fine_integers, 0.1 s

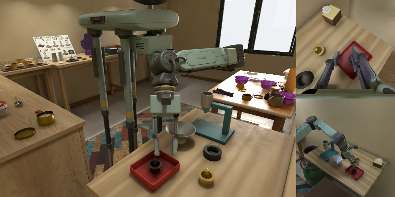R 569 -443 91, 33 -42 -84, -79 -61 -1, 35. Camera 814 -797 417, -60 70 -38, 76 65 -2
56905,-44321,9051,25181,-12392,7353,3545

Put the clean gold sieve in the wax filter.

61531,-42213,9751,25712,-11417,7672,3823
